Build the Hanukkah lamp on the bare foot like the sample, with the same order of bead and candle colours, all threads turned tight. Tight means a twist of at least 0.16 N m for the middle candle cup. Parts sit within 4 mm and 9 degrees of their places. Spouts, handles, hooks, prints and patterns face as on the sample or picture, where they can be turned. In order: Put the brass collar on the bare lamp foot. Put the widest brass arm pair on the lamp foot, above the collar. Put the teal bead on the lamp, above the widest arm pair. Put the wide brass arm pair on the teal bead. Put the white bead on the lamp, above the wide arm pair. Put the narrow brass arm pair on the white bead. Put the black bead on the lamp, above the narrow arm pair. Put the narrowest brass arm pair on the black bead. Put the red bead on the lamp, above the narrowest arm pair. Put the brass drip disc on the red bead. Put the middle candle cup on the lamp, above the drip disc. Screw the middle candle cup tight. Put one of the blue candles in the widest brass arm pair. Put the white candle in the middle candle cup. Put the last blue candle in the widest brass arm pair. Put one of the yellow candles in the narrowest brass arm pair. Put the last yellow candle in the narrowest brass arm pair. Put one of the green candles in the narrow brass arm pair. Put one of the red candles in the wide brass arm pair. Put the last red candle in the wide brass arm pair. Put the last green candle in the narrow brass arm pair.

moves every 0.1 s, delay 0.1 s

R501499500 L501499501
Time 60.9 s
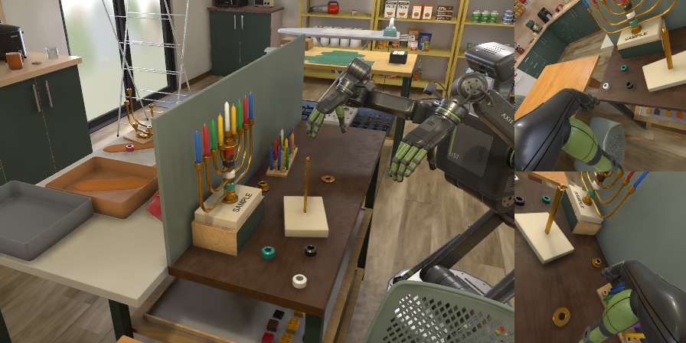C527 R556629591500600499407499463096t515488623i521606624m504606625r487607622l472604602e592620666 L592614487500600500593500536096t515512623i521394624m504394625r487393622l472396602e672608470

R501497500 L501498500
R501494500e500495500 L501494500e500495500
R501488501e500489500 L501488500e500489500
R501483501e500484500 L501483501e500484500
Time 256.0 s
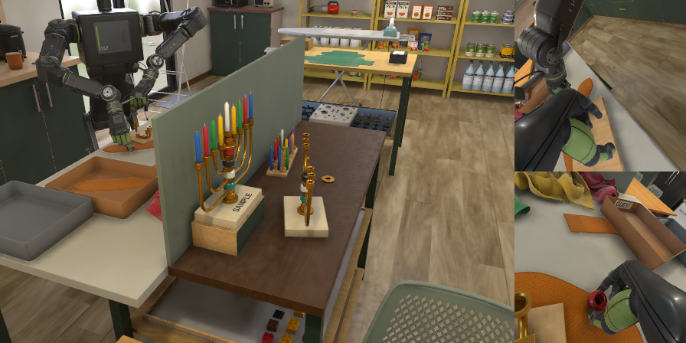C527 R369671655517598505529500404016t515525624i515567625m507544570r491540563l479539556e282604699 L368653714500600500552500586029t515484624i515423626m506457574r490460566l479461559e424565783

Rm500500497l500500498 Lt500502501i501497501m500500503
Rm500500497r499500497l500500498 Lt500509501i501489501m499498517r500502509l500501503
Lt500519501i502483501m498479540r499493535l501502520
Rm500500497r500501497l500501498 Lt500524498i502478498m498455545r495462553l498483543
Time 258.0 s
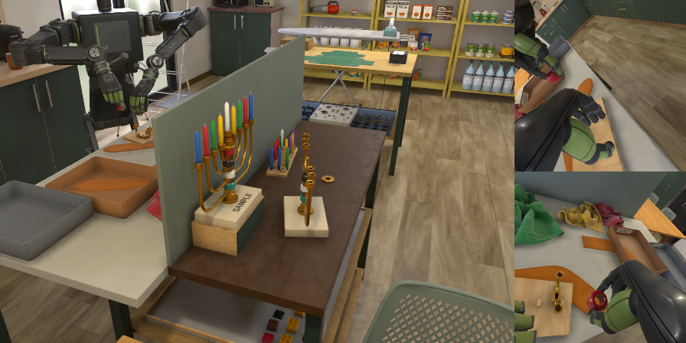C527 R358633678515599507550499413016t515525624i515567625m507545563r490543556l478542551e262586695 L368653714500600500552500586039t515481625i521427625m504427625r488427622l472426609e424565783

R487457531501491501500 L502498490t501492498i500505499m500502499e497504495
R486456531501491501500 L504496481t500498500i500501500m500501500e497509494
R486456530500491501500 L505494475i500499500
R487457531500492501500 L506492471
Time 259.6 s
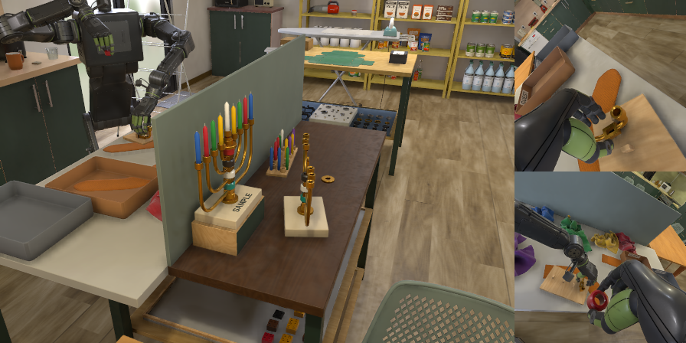C527 R343588711511599512573500431016t515525624i515567625m507545563r490543556l478542551e251564698 L377664682500600500552500586034t515478625i521429625m504428625r488428622l472426609e411589769

hold
L500499501
hold
hold
R501499502t502517496i502484496
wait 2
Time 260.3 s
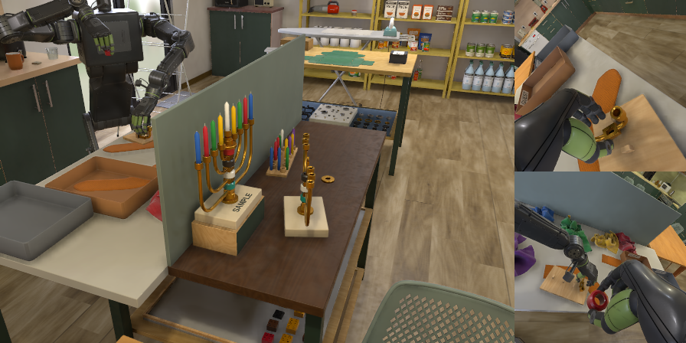C527 R343588711511599512573500431016t515525624i515568625m507545563r490543556l478542551e251564698 L377664681500600500552500586034t515478625i521429625m504428625r488428622l472426609e411589769

hold
L500505502
L500511502
L500513502
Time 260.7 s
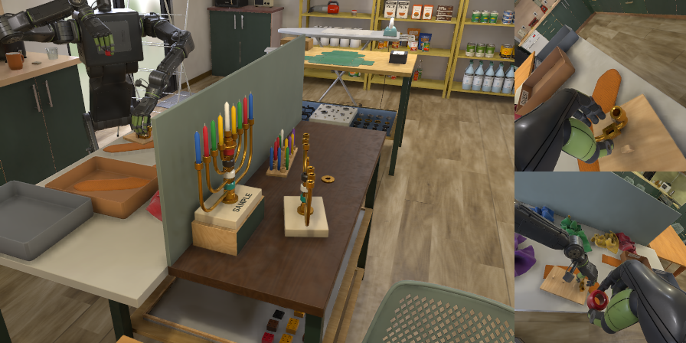C527 R343588711511599512573500431016t515526624i515568625m507545563r490543556l478542551e251564698 L377666682500600500552500586034t515478625i521429625m504428625r488428622l472426609e410591769

L500511501500500500500
L500506501
L500501502
hold
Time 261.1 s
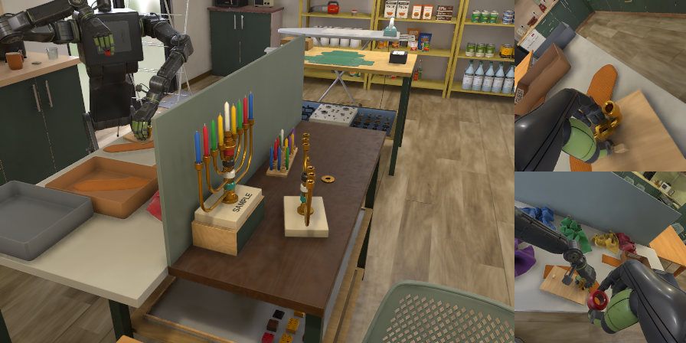C527 R343588711511599512573500431016t515526624i515568625m507545563r490543556l478542551e251564698 L377669681500600500552500586035t515478625i521429625m504428625r488428622l472426609e409593768

hold
Lt501494500i500504500m500505500r500505500l500505500
hold
Lt500494500i500504500m500505500r500505500l500505500
Lt500493499i500504500m500505500r500505500l501506500
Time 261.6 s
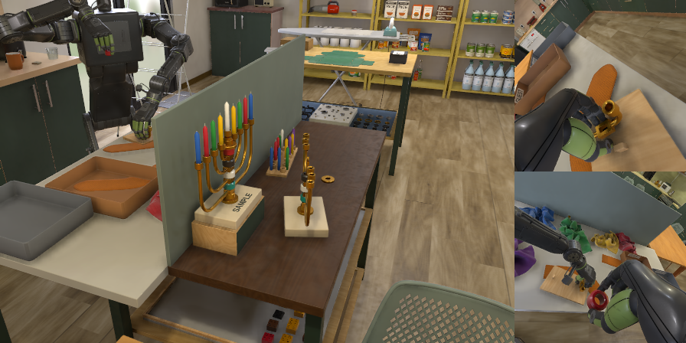C527 R343588711511599512573500431016t515526624i515568625m507545563r490543556l478542551e251564698 L377669682500600500552500586029t515476625i521432625m504433625r488432622l472431609e409593769

Lt500492499i500504500m500505500r500505500l501506500
Li500504500m500505500r500505500l500506500
Lt500494500i500505500m500505500r500505500l500506500
Lt500493500i500505500m500505500r500505500
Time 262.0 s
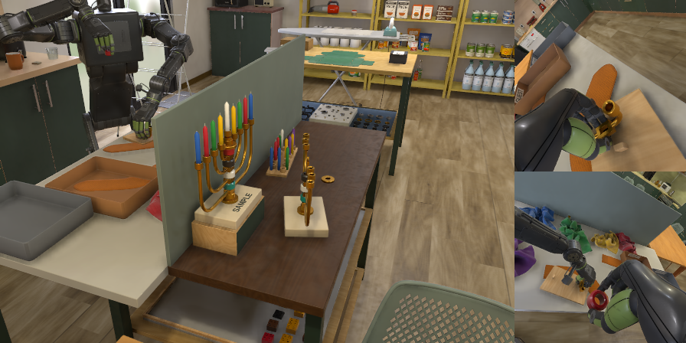C527 R343588711511599512573500431016t515526624i515568625m507545563r490543556l478542551e251564698 L377669682500600500552500586020t515473625i521437625m504438626r488439622l472438610e409593769

Lt500498499i500505500m500500499
Lt501490497i500503499m500502499r500504500l500502500
Lt502478493i500508497m500505498
Lt503468488i499513495m500508497
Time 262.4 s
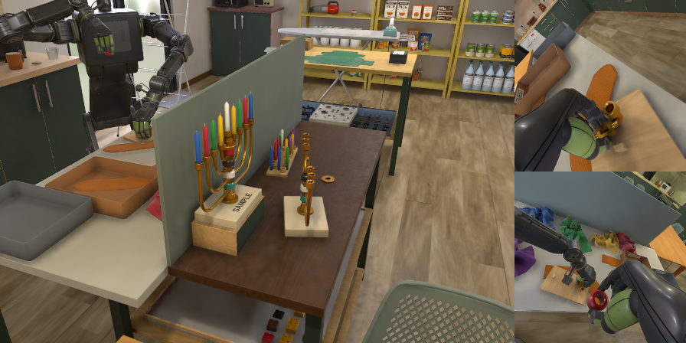C527 R343588711511599512573500431016t515526624i515568625m507545563r490543556l478542551e251564698 L377669682500600500552500586017t515472625i521440626m504440625r488444622l472442610e409593769

R500498502 Lt504467487i499515494m501510496
Li499516493l500501500
Li499517493m501511495r500501500
Lt503469487
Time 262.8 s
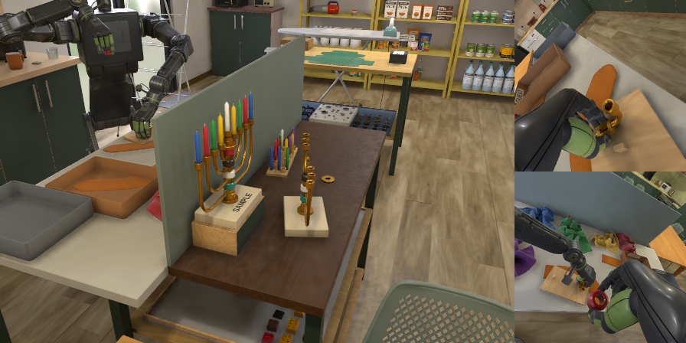C527 R343588711511599512573500431016t515526624i515568625m507545563r490543556l478542551e251564698 L377669682500600500552500586015t515469624i521439625m505440626r488445622l472443610e409593769

hold
hold
L500492502r500504498
L500483502
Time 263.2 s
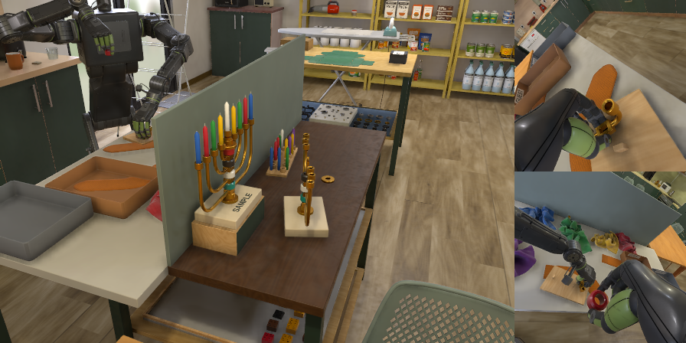C527 R343588711511599512573500431016t515526624i515568625m507545563r490543556l478542551e251564698 L377669682500600500552500586015t515469624i520439625m505440626r488445622l472443610e409593769

L501476503500498500500
L500476508500496500500e508475503
L498480515499493500500e511471506
L498486520499492500500e511472507
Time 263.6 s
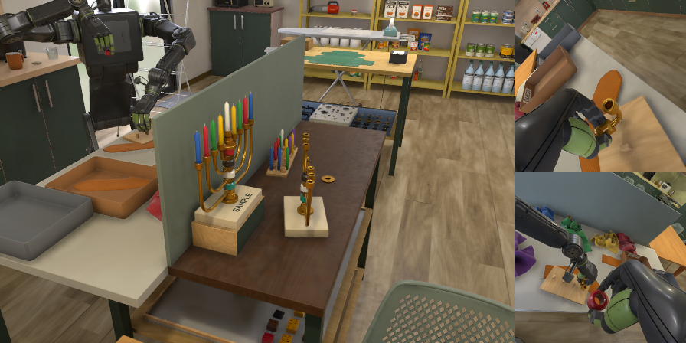C527 R343588711511599512573500431016t515526624i515568625m507545563r490543556l478542551e251564698 L377661683500600500548500588015t515469624i520439625m505440625r487446621l472443610e412586770

L498490519500493500500e507476506
L499493515500495501500e503481503
L499495512500496501500e503487504
L499495513500495500500e504492504
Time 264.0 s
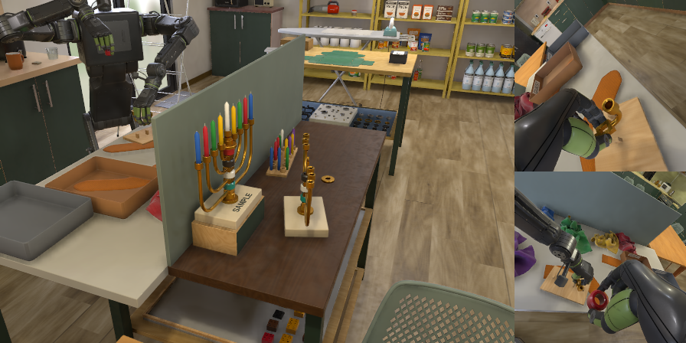C527 R343588711511599512573500431016t515526624i515568625m507545563r490543556l478542551e251564698 L376657690500600499540501592015t515469624i520439625m505440625r487446621l472443610e416574772

L499494513500495500500e506493507
L499494514500496500500e506494507
L498495514500496500500
L499495515500495500500
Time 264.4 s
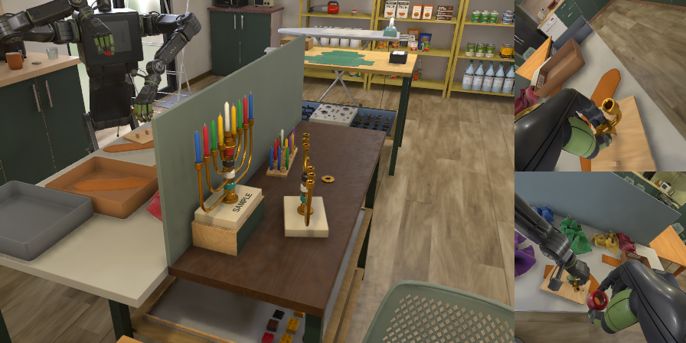C527 R343588711511599512573500431016t515526624i515568625m507545563r490543556l478542551e251564698 L376655696500600499533501594015t515469624i520439625m505440625r487446621l472443610e418570775

L498494519500494500500
Rt501516496i503483495 L497492525500492500500
L496490537500488501500t501469487
L496488547499485501500
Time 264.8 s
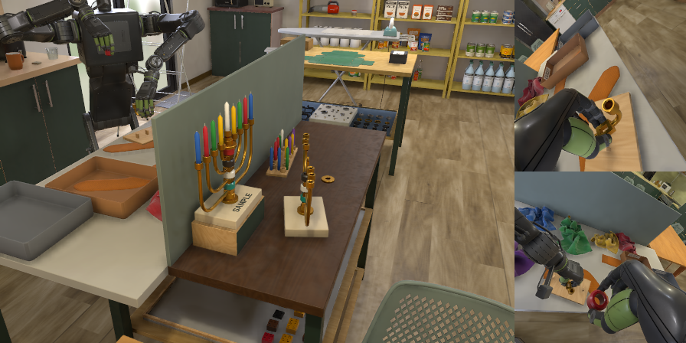C527 R343588711511599512573500431016t515526624i516568625m507545563r490543556l478542551e251564698 L375653704500600499523501597015t515469624i520439625m505440625r487446621l472443610e422568780

L495487550499483500500e519503525
L495488548499483500500e512501519
L496491539500487501500
L497496528501492501500
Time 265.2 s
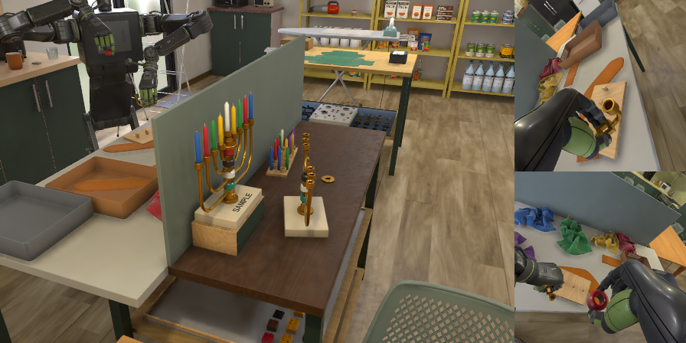C527 R343588711511599512573500431016t515525624i516568625m507545563r490543556l478542551e251564698 L373648725500600497499503600015t515469624i520439625m505440625r487446621l472443610e430570790

R500498501 L498497515501496500500
hold
hold
hold
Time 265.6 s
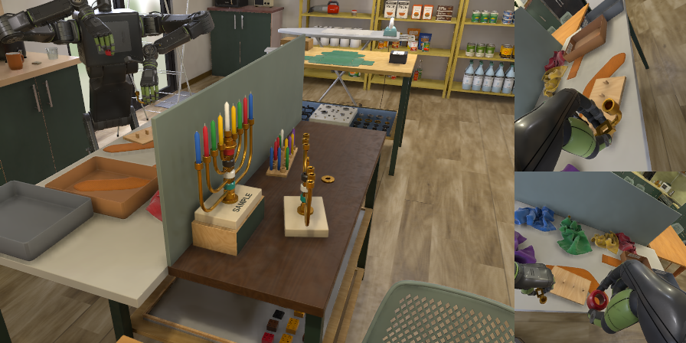C527 R343588711511599512573500431016t515525624i516568625m507545563r490543556l478542551e251564698 L372647730500600497494502600015t515469624i520439625m505440625r487446621l472443610e432571793

hold
B497503496
B491508489
B485513481
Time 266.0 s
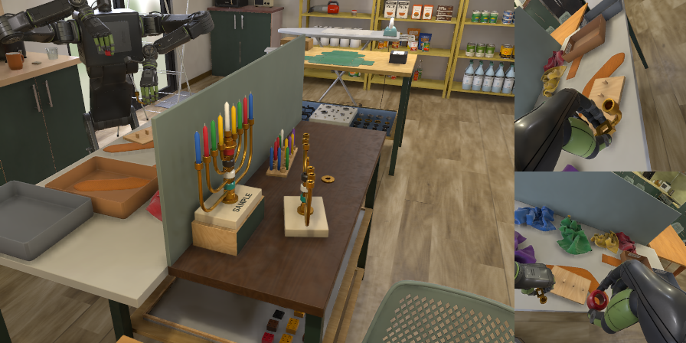C527 R342588711511599512572500430016t515525624i516568625m507545563r490543556l478542551e250564701 L371648730500600498495502600015t515469624i520439625m505440625r487446621l472443610e432570793

L500498505499500500500 B479519474
B473525467
B467530460
B463534454
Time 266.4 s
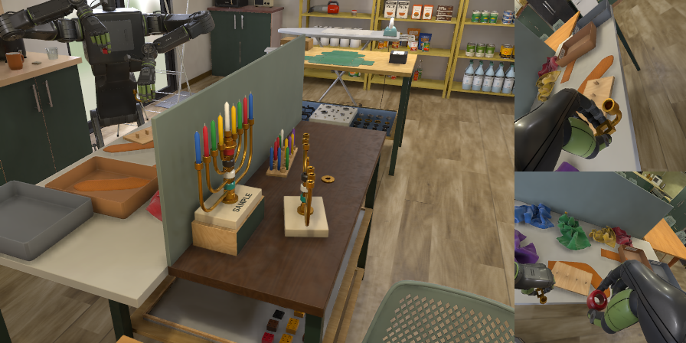C527 R336588722512599511566500425016t515525624i516568625m507545563r490543556l478542551e245564715 L367647739499600498503502600015t515469624i520439625m505440625r487446621l472443610e433571796

B459538449
B456541445
B453544441
Lt500470488i500518493m500511495 B451546439
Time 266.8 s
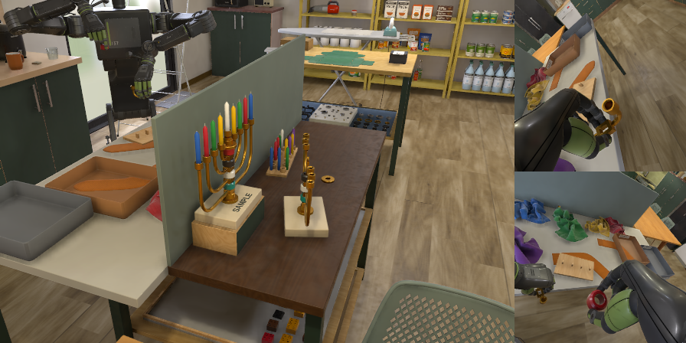C527 R328588744514599509553500415016t515525624i516568625m507545563r490543556l478542551e236564749 L360647755499600498519502598015t515469624i520439625m505440625r487446621l472443610e434571801

B450548436
B449550435
B449550434
B450548437
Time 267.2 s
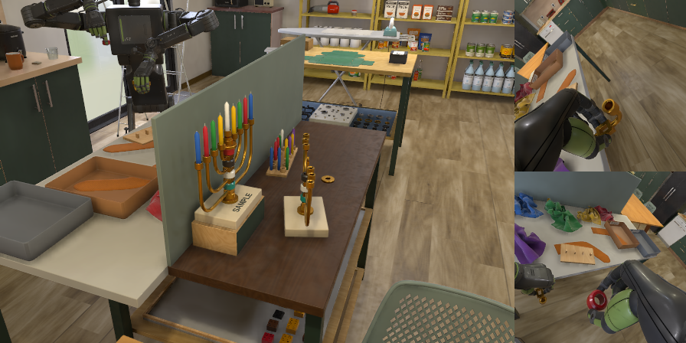C527 R322588771515599506536500407016t515525624i516568625m507545563r490543556l478542551e233564793 L356647776499600498538502593015t515469624i520439625m504440625r487446621l472443610e437571806

B451547438
B453544441
B455542443
B460538449
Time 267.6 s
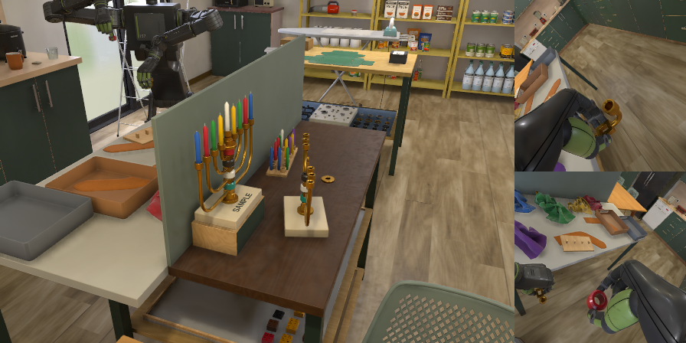C527 R322587801516599502516500401016t515525624i516568625m507545563r490543556l478542551e241565846 L356647799498600498556503583015t515469624i520439625m504440625r487446621l472443610e442571812

B463534454
B468529460
B473525466
B478520473
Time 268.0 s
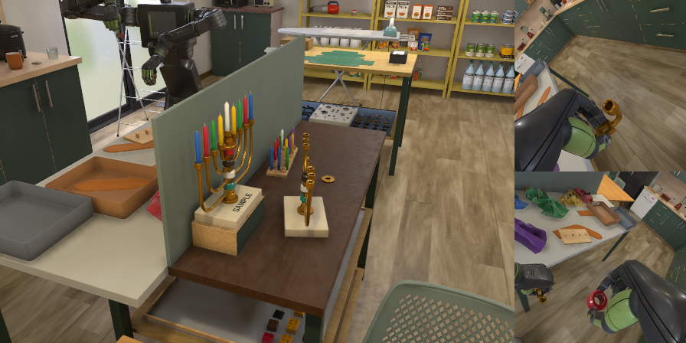C527 R325587819516599500504500400016t515525624i516568625m507545563r490543556l478542551e250565874 L359647812498600498566503575015t515469624i520439625m504440625r487446621l472443610e445571815

Rt503516496 B484514480
B490508488
hold
hold
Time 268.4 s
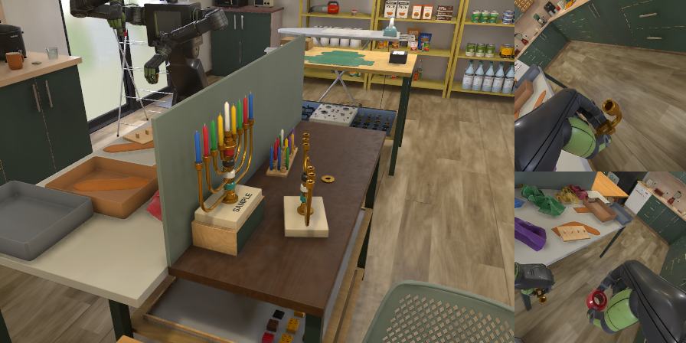C527 R327587825516599500500500400016t516525624i516568625m507545563r490543556l478542551e253565882 L360647816498600498569503573015t515469624i520439625m504440625r487446621l472443610e446571816

hold
hold
hold
hold
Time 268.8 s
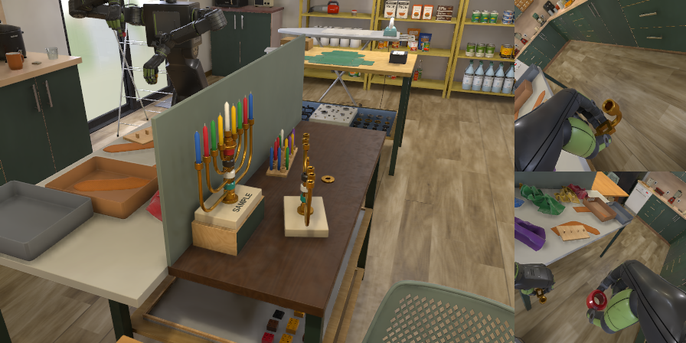C527 R326588824516599500500500400016t516525624i516567625m507545563r490543556l478542551e253564882 L359648816498600499569502573015t515469624i520439625m504440625r487446621l472443610e446571816

hold
hold
Rt500516496
hold
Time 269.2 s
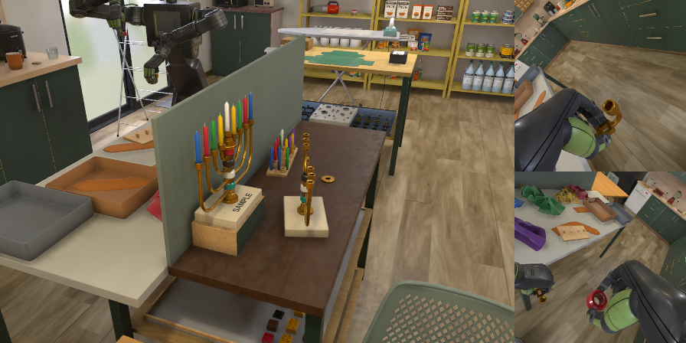C527 R326587824516599500500500400016t516525624i516567625m507545563r490543556l478542551e253564883 L360647816498600498569503573015t515469624i520439625m504440625r487446621l472443610e446571816

hold
B500503500
B500507501
B499512502
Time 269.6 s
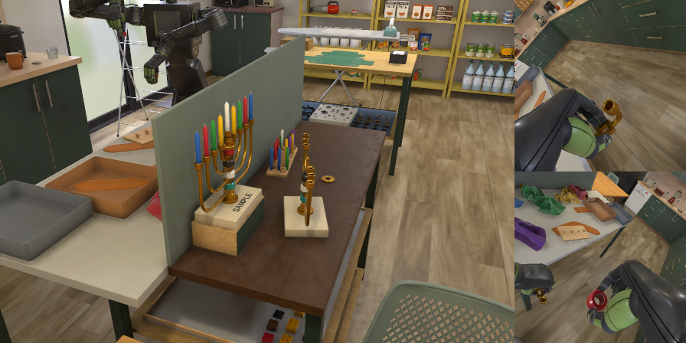C527 R327588824516599500500500400016t515525624i516568625m507545563r490543556l478542551e255564882 L360647816498600498569502573015t515469624i520439625m504440625r487446621l472443610e448571816

B499516502
B499521503
B498525504
B498529504
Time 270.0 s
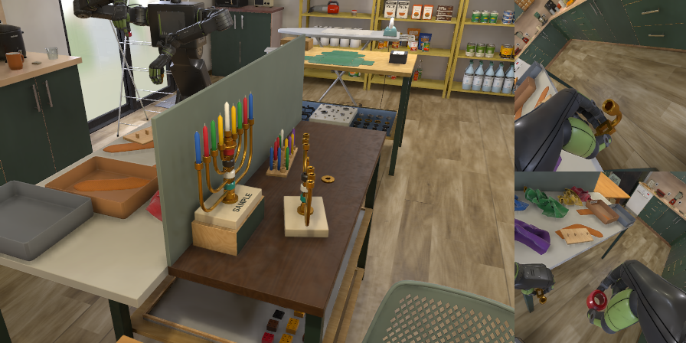C527 R336588822516599500501500400016t515525624i516568625m507545563r490543556l478542551e264564879 L370647814498600499568502573015t515469624i520439625m504440625r487446621l472443610e457571815

B498533504
B498538505
B497542506
B497545506
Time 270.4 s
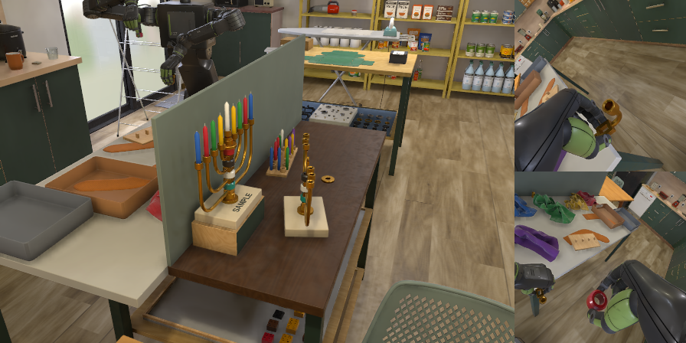C527 R350588819516599500502500400016t515525624i516568625m507545563r490543556l478542551e275564876 L384647811498600498567502574015t515469624i520439625m504440625r487446621l472443610e469571813

B496549507
B496552507
B496554507
B496557508
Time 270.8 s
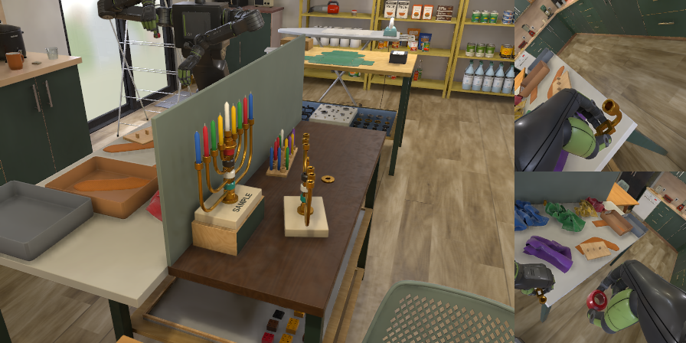C527 R377588814516599501504500400016t515525624i516568625m507545563r490543556l478542551e302564869 L411647807498600498565503576015t515469624i520439625m504440625r487446621l472443610e498571811

B496561509
B496563509
B496565509
B495566509
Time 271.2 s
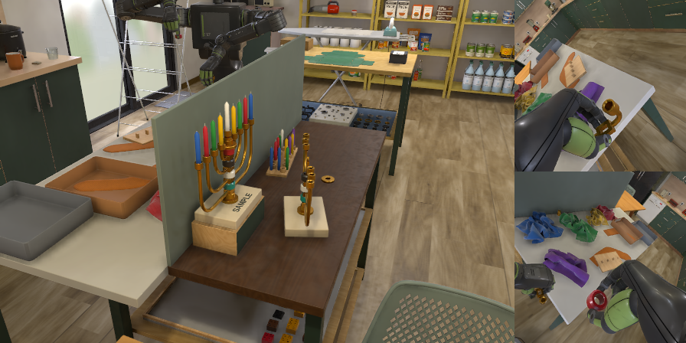C527 R403588809516599501507500400016t515525624i516568625m507545563r490543556l478542551e323564863 L437647803498600498563502577015t515469624i520439625m504440625r487446621l472443610e520571809

B495567509
B495569509
B495570509
B495571510
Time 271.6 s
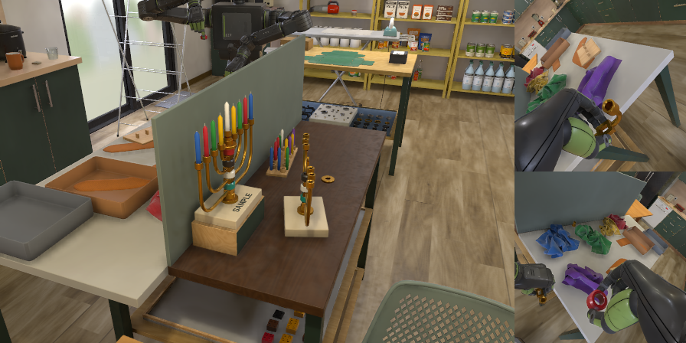C527 R439588804516599502510500400016t515525624i516568625m507545563r490543556l478542551e361564855 L473647799498600498561502579015t515469624i520439625m504440625r487446621l472443610e560571808

B495570510
B495570510
B495571509
B496569509
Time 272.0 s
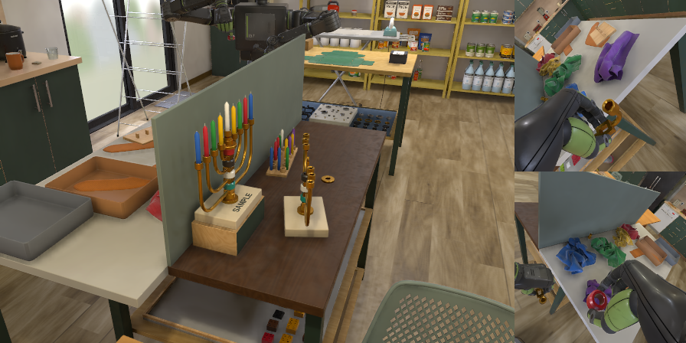C527 R469588800516599502512500401016t515525624i516568625m507545563r490543556l478542551e385564850 L503647797498600498559502581015t515469624i520439625m504440625r487446621l472443610e585571807

B496568509
B495567510
B495567509
B495564509
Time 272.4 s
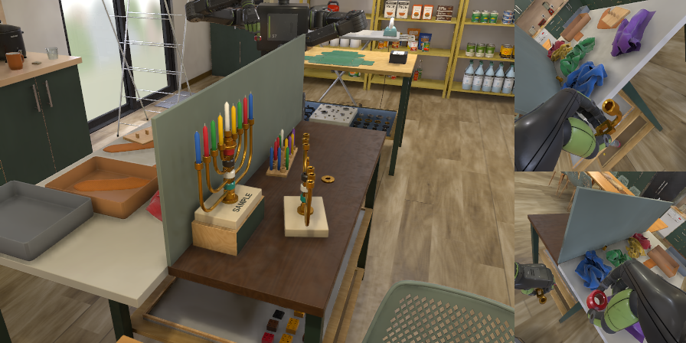C527 R505588797516599503515500401016t515525624i516568625m507545563r490543556l478542551e424564843 L539647794498600498556502583015t515469624i520439625m504440625r487446621l472443610e625571808

B496561508
B496559508
B496557508
B496554508
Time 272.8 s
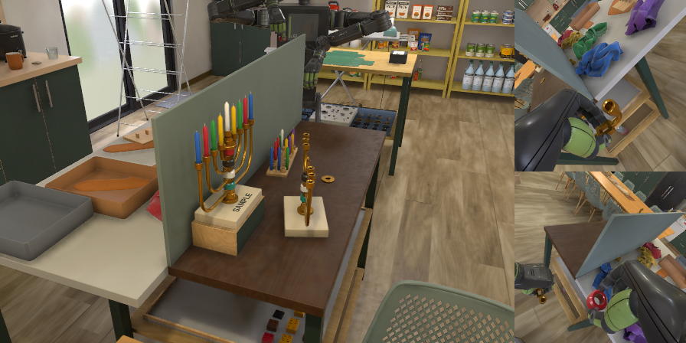C527 R533588796516599503518500402016t515525624i516568625m507545563r490543556l478542551e451564840 L568647794498600498554503584015t515469624i520439625m504440625r487446621l472443610e653571809

B497551507
B497548506
B497544506
B497540505
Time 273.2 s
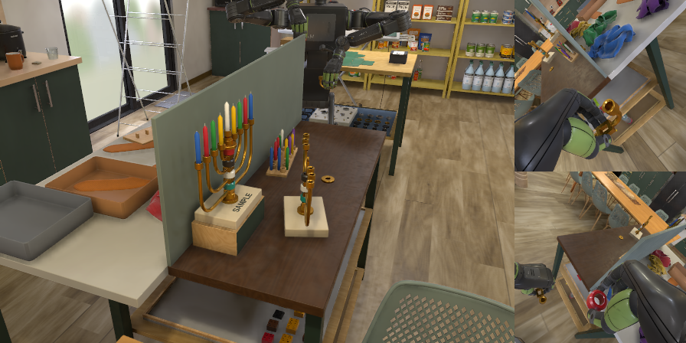C527 R557588795516599503520500402016t515525624i516568625m507545563r490543556l478542551e473564837 L591647793498600498553503585015t515469624i520439625m504440625r487446621l472443610e676571811

B498536505
B498532504
B498528504
B498524503
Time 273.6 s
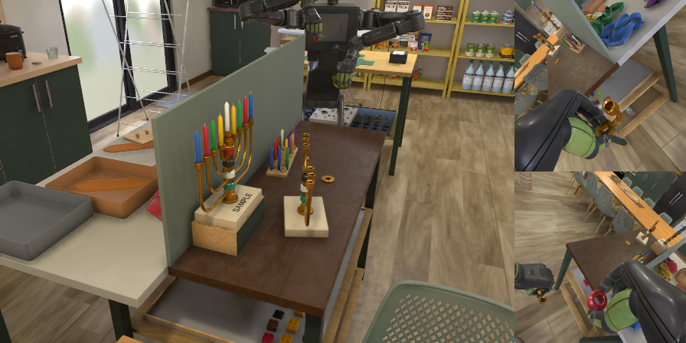C527 R572588794516599503521500402016t515525624i516568625m507545563r490543556l478542551e488564836 L607647794498600498552503586015t515469624i520439625m504440625r487446621l472443610e691571812

B499519503
Li500519492 B499515502
B500510501
B500506501
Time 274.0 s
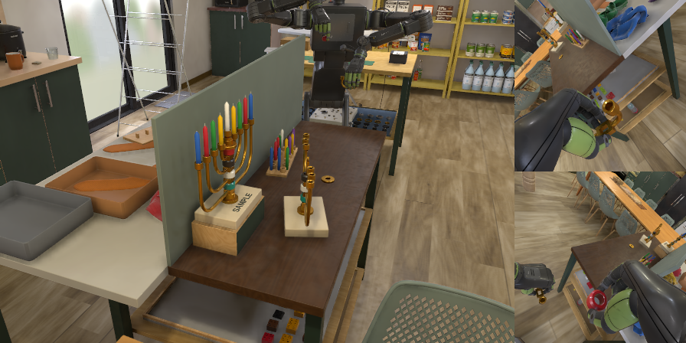C527 R580588794515599503522500402016t515525624i516568625m507545563r490543556l478542551e496564835 L614647794498600498551503586015t515470624i523440625m504440625r487446621l472443610e699571813

Lt501470488i498517493r501503499
Rt502516496
hold
hold
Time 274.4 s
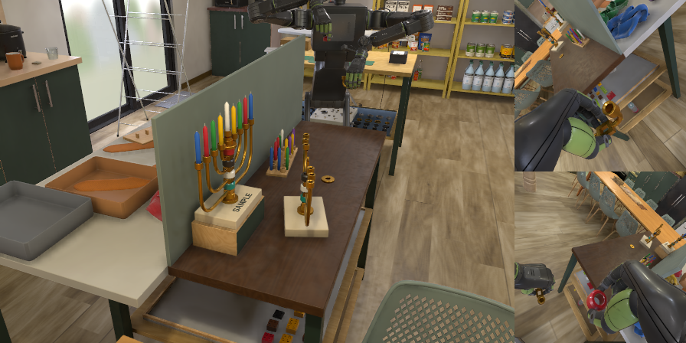C527 R580588794516599504522500402016t516525624i516568625m507545563r490543556l478542551e496564835 L615647794498600498551502586015t514470625i523440625m504440625r488445622l472443610e699571813

hold
hold
B500501500
B502504498
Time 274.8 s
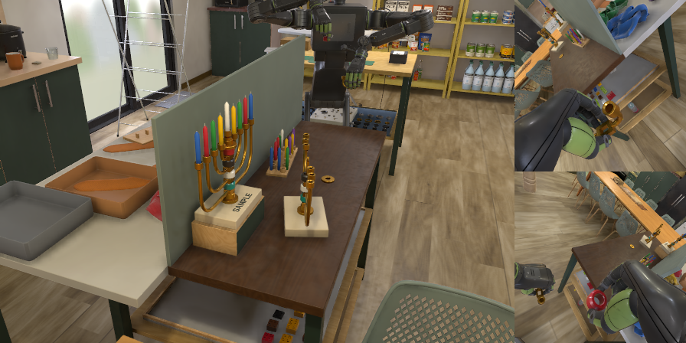C527 R580588794516599504522500402016t516525624i516568625m507545563r490543556l478542551e496564835 L615647794498600498551502586015t514470625i523440625m504440625r488445622l472443610e699571813

B505508495
B508513492
B510517489
B513522487
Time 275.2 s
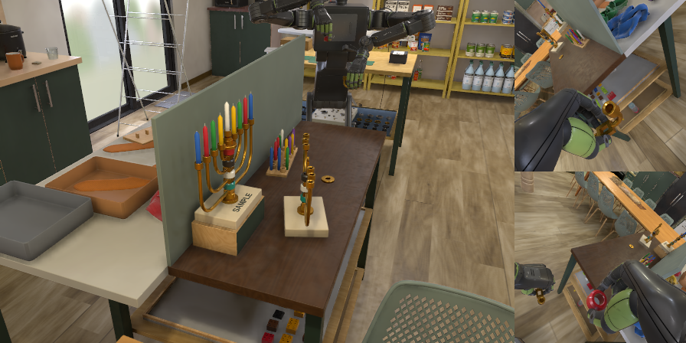C527 R582588792516599503520500402016t516525624i516568625m507545563r490543556l478542551e500564834 L617647790498600498553502585015t514470625i523440625m504440625r488445622l472443610e703571808

B516526485
Lt502470488i497517493 B518530482
B520533479
B523537477
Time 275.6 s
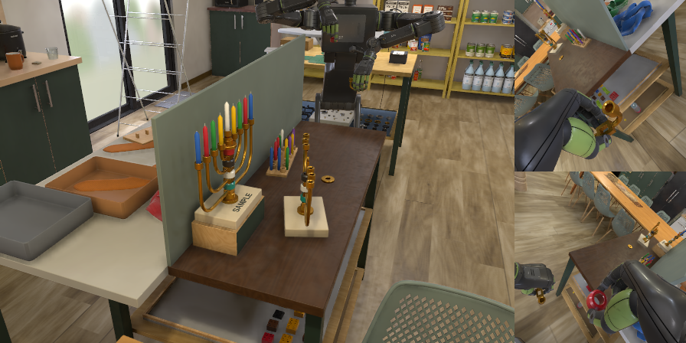C527 R588588786516599502515500401016t516525624i516568625m507545563r490543556l478542551e506564832 L623647783498600498557502582015t514470625i521440625m504440625r488446622l472443610e708571799

B525541475
B527544473
B529548471
B531551469
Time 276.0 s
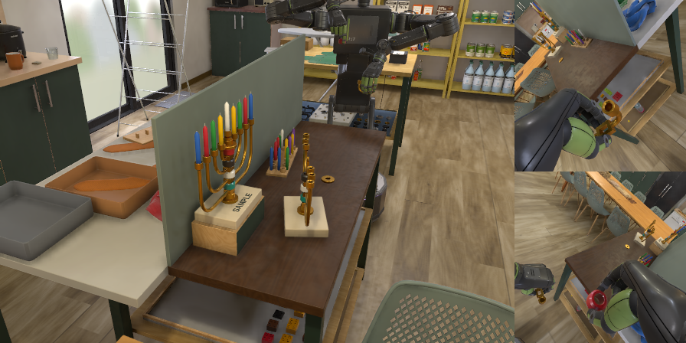C527 R598588775516599501506500400016t516525624i516568625m507545563r490543556l478542551e523564828 L633647769498600498564502577015t515470625i520440625m504440625r488446621l472443610e720571774

B533553468
B535555466
B536557464
B537559463
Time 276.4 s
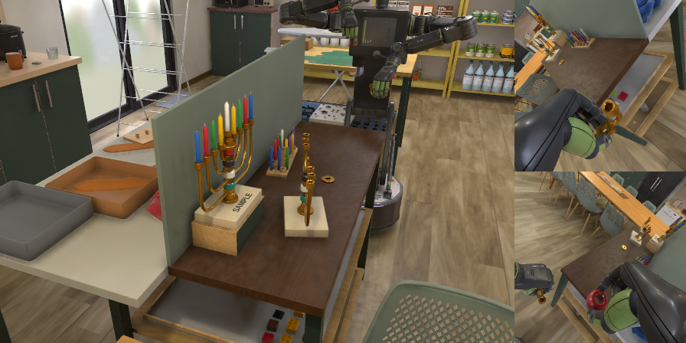C527 R609588760516599499496500400016t516525624i516568625m507545563r490543556l478542551e539564821 L643647751498600499571502570015t515470625i520440625m504440625r488446621l472443610e729571747

B538561463
B539562463
B539563461
B540563460
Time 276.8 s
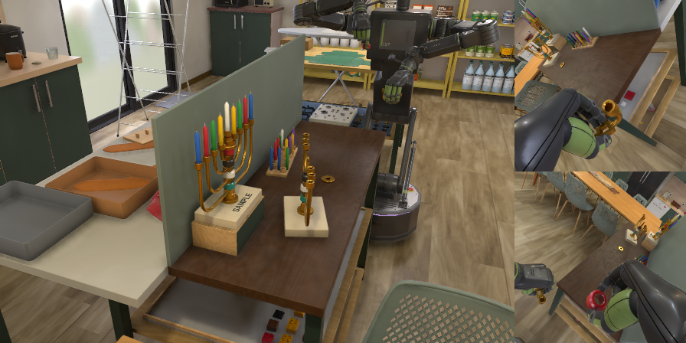C527 R620588742516599497485500401016t516525624i516568625m507545563r490543556l478542551e556564811 L652647729498600499579503562015t515470625i520440625m504440625r488446621l472443610e737571716

B540563461
B540563462
B539563461
B539563461
